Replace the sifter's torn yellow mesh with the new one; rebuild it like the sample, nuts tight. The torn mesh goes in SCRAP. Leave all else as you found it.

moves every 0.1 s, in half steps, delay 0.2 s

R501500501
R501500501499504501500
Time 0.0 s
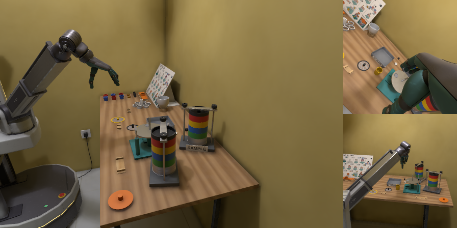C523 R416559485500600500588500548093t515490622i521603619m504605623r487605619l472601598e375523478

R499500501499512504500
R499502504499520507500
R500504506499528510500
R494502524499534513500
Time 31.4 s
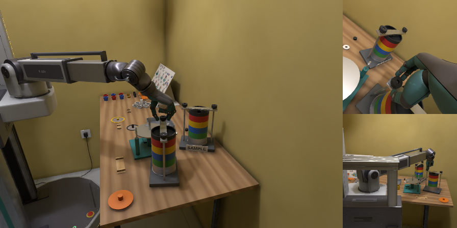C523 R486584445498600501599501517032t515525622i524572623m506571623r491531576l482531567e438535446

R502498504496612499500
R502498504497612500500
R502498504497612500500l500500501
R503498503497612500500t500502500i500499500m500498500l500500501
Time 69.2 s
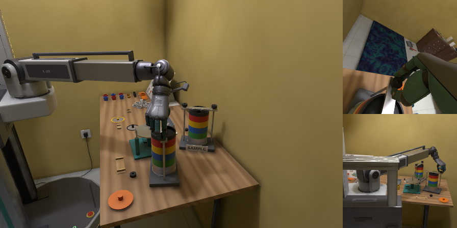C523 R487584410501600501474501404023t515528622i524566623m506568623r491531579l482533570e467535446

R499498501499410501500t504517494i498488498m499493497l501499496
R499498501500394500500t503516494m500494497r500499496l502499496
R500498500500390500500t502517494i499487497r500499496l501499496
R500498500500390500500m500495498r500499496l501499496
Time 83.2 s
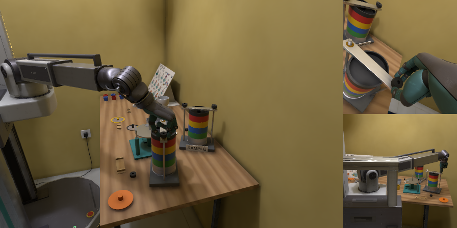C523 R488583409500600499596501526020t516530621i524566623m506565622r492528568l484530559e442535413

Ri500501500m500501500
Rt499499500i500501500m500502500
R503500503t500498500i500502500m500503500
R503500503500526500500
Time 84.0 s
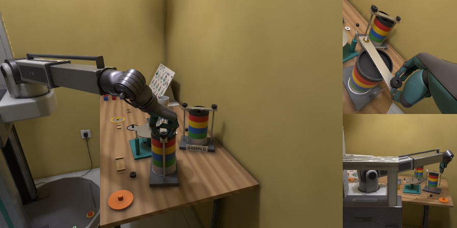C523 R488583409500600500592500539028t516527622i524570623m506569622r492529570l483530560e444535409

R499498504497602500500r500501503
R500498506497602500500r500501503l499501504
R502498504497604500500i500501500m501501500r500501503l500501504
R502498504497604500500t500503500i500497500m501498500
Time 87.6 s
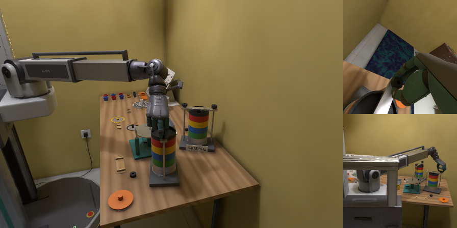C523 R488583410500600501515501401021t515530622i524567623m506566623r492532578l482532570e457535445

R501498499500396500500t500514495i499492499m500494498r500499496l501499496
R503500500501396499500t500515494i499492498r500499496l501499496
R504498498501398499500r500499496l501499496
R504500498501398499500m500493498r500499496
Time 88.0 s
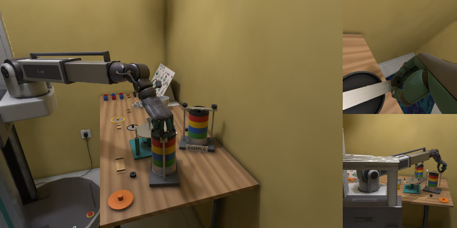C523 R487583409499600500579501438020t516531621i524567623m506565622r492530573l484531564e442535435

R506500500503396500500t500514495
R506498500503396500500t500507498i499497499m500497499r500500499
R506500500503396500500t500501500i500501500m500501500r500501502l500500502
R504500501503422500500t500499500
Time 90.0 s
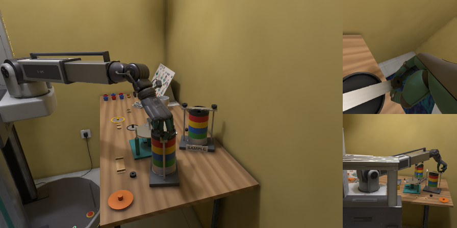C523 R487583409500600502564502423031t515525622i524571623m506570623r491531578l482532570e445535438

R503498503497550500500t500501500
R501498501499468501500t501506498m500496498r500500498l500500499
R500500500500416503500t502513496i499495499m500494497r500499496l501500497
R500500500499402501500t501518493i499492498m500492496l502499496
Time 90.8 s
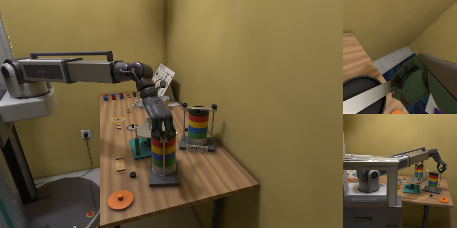C523 R487583409499600500568501427020t517531621i524567623m506564622r492530575l483531566e444535438

R503498500501400499500r500499496l501500496
R503498500503400500500t500515495i499492499
R504500501503398500500t500507498i499496500m500496499r500500499l500501500
R504500501503398500500t500499500i500500499m500500499r500501502l500500502
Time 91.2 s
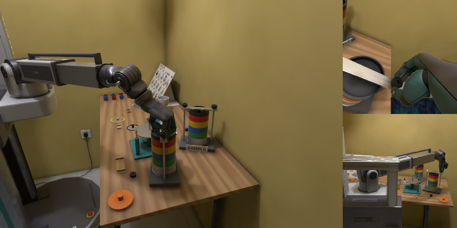C523 R488583409499600499600501492019t516531621i524567622m506564623r492529571l484530561e439535421

R503498503503424500500i500501500m500501500
R501500501503466500500m500501500
Rt499500500i500501500m500501500l500500501
R502498504500498500500t499499500i500501500m500502500
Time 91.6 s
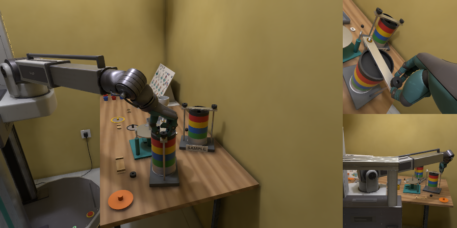C523 R488583409500600500582500557022t517529622i524568623m506565622r492530572l484530561e447534405

Rt499497500i500503500m500503500
Ri500502500m500503500
R501500501i500501500
R500500503499520501500t500498500m500503500r500500502l500500503
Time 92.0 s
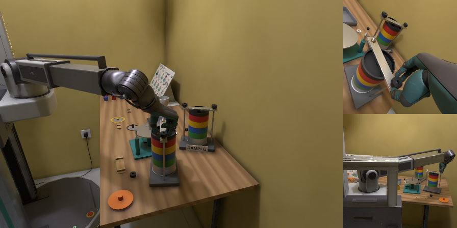C523 R488583409500600500580500560025t516528622i524569623m506567623r492530572l483530562e448535404

R499500504499564501500t499499500r500501503l499501505
R499500507499596501500t499499500
R499498504499608499500t499499500r499501503
R500498503499610499500i499500500l500501503
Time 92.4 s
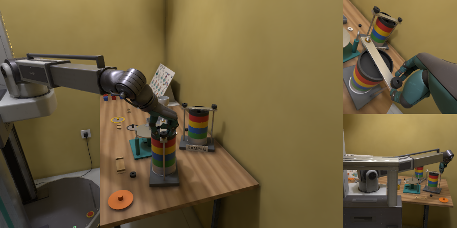C523 R488583409499600500591501542030t516525622i524571623m506570623r492530574l483530564e445535408

R500498506499608499500r500500502
R500498506497608500500l500501502
R502498504497610500500r500500501l500501502
R504498504494610500500l500501502
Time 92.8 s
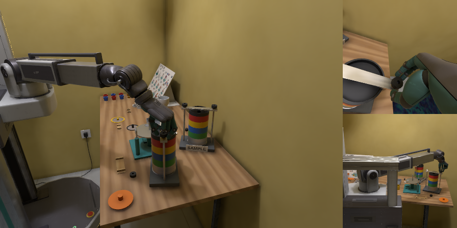C523 R488583409499600502593501464031t515525621i524571623m506571623r491531577l482531568e440535428

R504498504496610502500
R502498504497610500500t500502500i500498500m500497500
R503498503497610500500t500504500i500496500m500495500
R503498503497610503500l500500501
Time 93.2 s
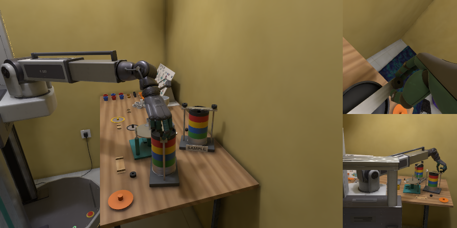C523 R488583410500600501537501407031t515524621i523571623m506571623r491531579l482532570e451535443

R503500503499610504500t500503500i500496500m500495500
R503498503500568503500t500503500i500496500m500496500
R503496503500484503500t500503501i500501500m500501500
R500496503500418503500t500499500i500499500m500498499
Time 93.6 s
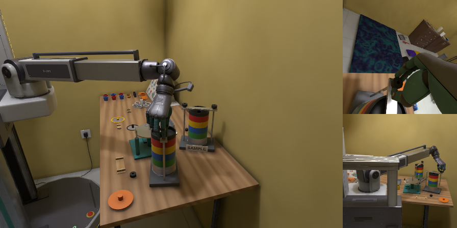C523 R488583410501600500458501409024t515528622i523567623m506567623r491531579l482532570e472535445

R497496503500394500500t501505498i500496499m500495498r500500498l500500499
R499496501500390500500t501512496i499491499m500490497r500499496l501499497
R500496500500390500500t501517494i499489498m499489496l502499496
R501498501501390499500r500499496l502499496
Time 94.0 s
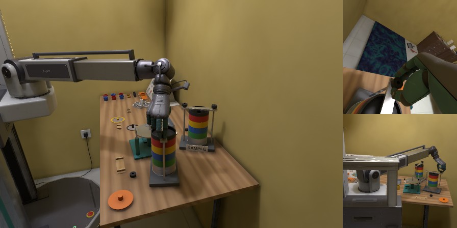C523 R488582410499600501497501400023t515528622i524567623m506566623r491531579l482532570e462534446

R500498500500392497500t501517494i499489497r500499496l502500496
R500498500500392497500m500490497r500499496l501499496
R501498501501390499500r500499496l501499496
R503498500503390500500r500499496l501499496
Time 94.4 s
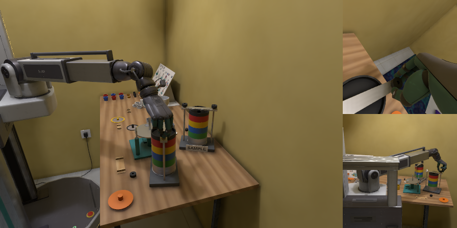C523 R488582409498600500571501429020t515530621i524565623m506564623r491530574l483531565e444534438

R503498500504390498500r500499496
R503498500504390498500t503517494i498490498r500499496l500500498
R503498500503390500500r500499496l500501498
R503498503503410500500
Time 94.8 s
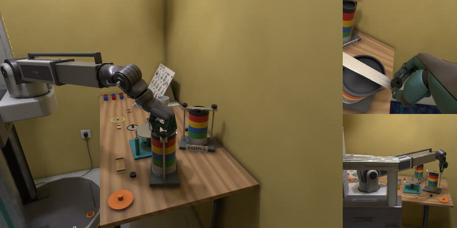C523 R488582409499600499600501503019t514530621i524565623m506564623r492529570l484530560e440534419

R501498501503454500500m500491496r500500496l500501499
R501498501503486500500
hold
hold
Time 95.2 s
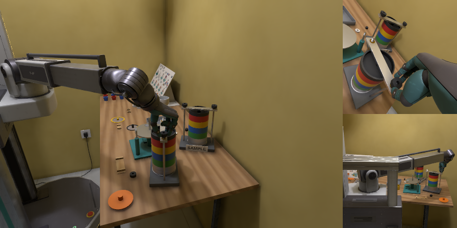C523 R488582409500600499581501559020t515530621i524565623m506564623r492528567l483531558e448534405

Rr500500497
R500494503
R500490503
R501490501
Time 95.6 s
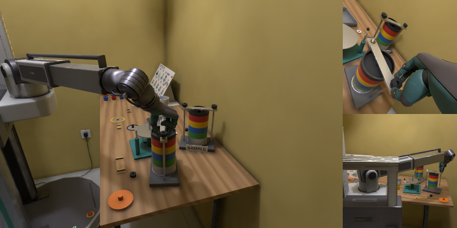C523 R488582409500600500580500560020t516530621i524565623m506564623r492528565l483531557e448534404

R503490503
R502490504
R500490503
hold
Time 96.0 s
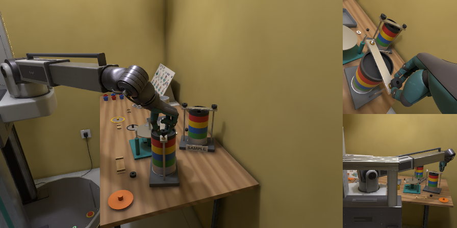C523 R488580409500600500580500560020t516530621i524565623m506564623r492528565l483531557e448532404

hold
hold
R501492501500502500500
R502488494500504500500
R503496479500512500500
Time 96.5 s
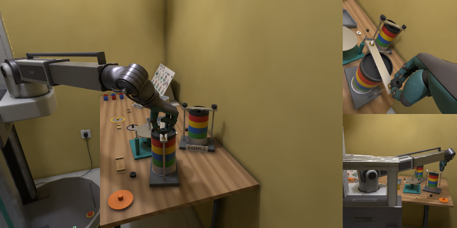C523 R488579409500600500580500560020t516530621i524565623m506564623r492528565l483531557e448531404

R502508464499520501500
R499524453499528501500
R495536448499534499500
R491548452499536499500
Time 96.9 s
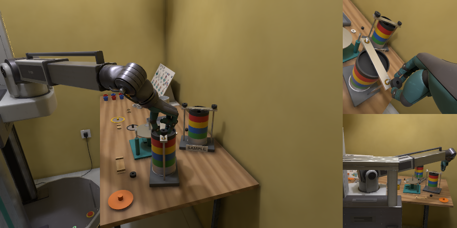C523 R488578404499600500585500553020t516530621i524565623m506564623r492528565l483531557e447531401

R489558464499536499500
R484570475499536499500
R479578484499536501500
R476586497499536501500
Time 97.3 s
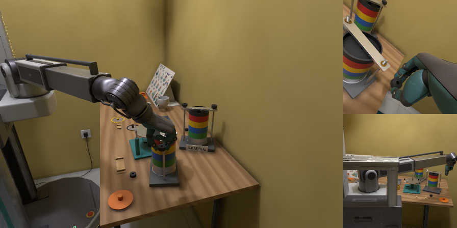C523 R487589394500600501596500529020t516530621i524565623m506564623r492528565l483531557e442540398

R473592506497536500500
R472594510499536499500
R472592513499536499500
R475588516497534500500
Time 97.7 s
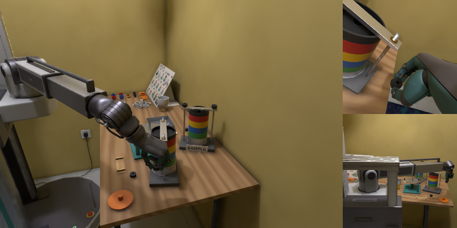C523 R482607392499600500600501502020t516530621i524565623m506564623r492528565l483531557e435556403

R480582517499534501500
R484576515500532500500
R487566512499528499500t501517494i498489497m500492497r500501498l501500500
R493550507497518500500
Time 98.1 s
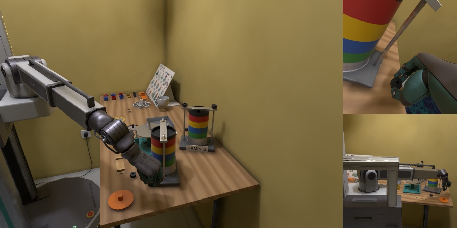C523 R476627394500600501597500475020t516530621i524565623m506564623r492528565l483531557e429572412

R499532504
R500516503
hold
R500506503501500501500
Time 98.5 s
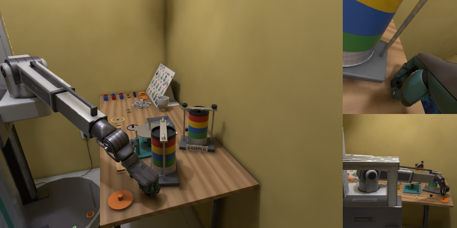C523 R474638395500600500593500462020t515530621i524565623m507564623r492529564l483531556e428582417

hold
hold
R499504501t501513496i499492498m499494498
Rt500504499i500497500m500498500r500500499
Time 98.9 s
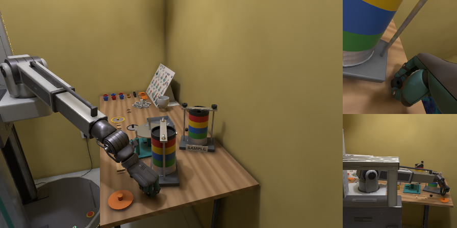C523 R474638395500600500592500462020t515530621i524565623m507564623r492529564l483531556e428582417

R501502501t500499500i500501500m500501500r500499500
Rr499500500
R500500503t500499500r500500499
R500496503i500501500m500501500r500501500
R501486501t500497500i500503499m500503500
R499476501t500494500i500507499m500508500r500500503l500499503
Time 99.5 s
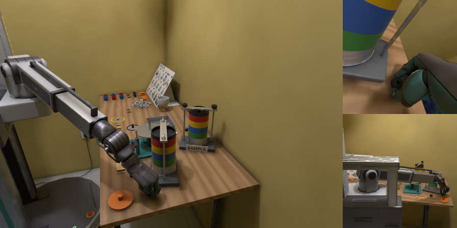C523 R474638396500600500592500462023t515528621i524567623m507565623r492528565l483531556e428582417

R496464504500496500500i500505499r499500503l499500509
R492454506500492500500t500497500r499501509l499500507
R484436512499486501500l500500507
R476420521500478500500r499502506l500502507
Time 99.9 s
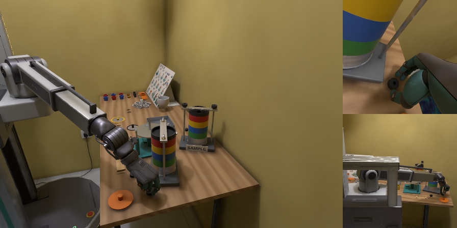C523 R474634396500600500593500463034t515523622i524572623m507572623r492529567l483530559e427578417

R475410526500474500500r500501503
R479406527500472500500r500501503
R488404529500472500500l500501502
R493406532501472501500l500500502
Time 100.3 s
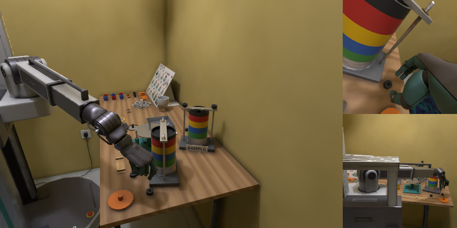C523 R469617399500600500597500477036t515522622i524573623m507573623r491531576l482532568e422564418

R502408534501472501500
R511412536501472501500
R522422541500472500500
R535434547500472500500
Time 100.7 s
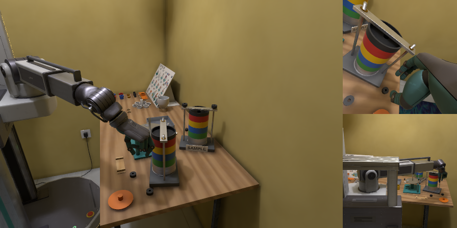C523 R467597406500600500600500498036t515522622i524573623m507573623r492531578l482532570e420547418

R546452554501470501500
R553468561501470501500
R559490563501470499500
R557508559501470499500
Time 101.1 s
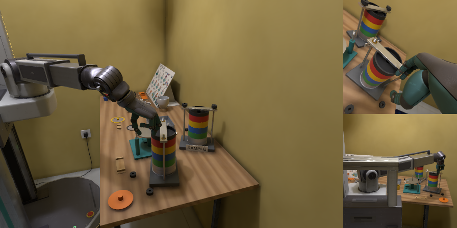C523 R474583415499600499598501519036t515522622i524573623m507573623r492531578l482532570e427535421

R545518545501476501500
R532520531500484500500
R517514517501492499500
hold
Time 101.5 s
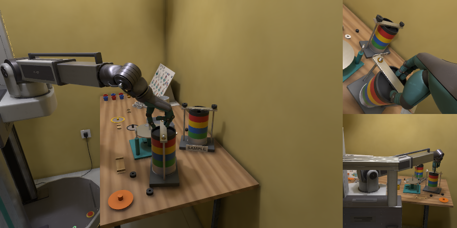C523 R485583427499600499592501540036t515522622i524573623m507573623r492531578l482532570e440535426

hold
hold
Rt500498501i500504500
Rt500485503i500519498m499510500r499503505l500501502
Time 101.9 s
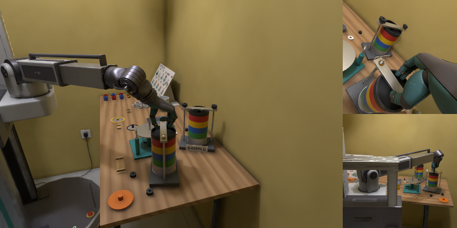C523 R487585429500600500590500543036t515522622i524573623m507573623r492531578l482532570e442537427

Rt498464500i499540490m499528497r496522528l498508516
Rt499451489i498548480m498543489r493559537l491537532
Rt500456483i497539479m498546482r496590519l486574520
Rt500473482i498522484r497577498l487579496
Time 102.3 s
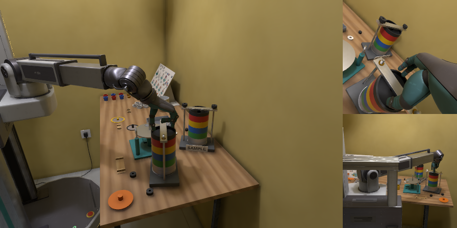C523 R487585429500600500590500543080t514500624i524600618m506591622r490541595l481536579e442537426

Rt501489490m499517489r502547486l495558477
Rt501496494m499507494r502519488l500523483
Rt501498498l501508490
R501502501t500503502i500496504m500495505r501497503l503496504
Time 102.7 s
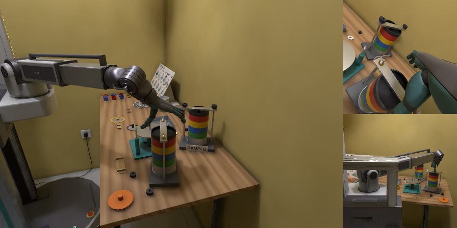C523 R487585429500600500590500543093t514464606i521630599m504630605r486627603l468618584e442537426

R501508501t500507504i500492507m500491508r500491508l503492508
R501510501t500509508i500489509m500488510r500489510l503491510
R503510503t500511509i500489509m500489509r500490509l501493507
R502510504t500512508i500489509m500489509r500490508l501493506
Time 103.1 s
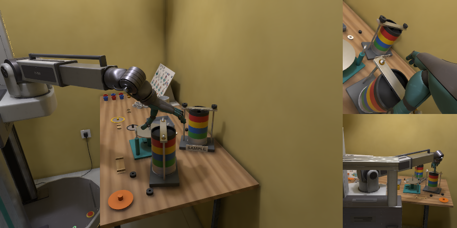C523 R487586429500600500590500543093t515468608i521625604m504625609r487625606l471616587e442537426

R500510503t500511506i500489508m500489508r500489507l500492507
R501510501t500509504i500489507m500488507r500488507l500491507
R501510501i500489506m500488504r500488505l500491506
R501512501t500504501i500489505m500488502r500489503
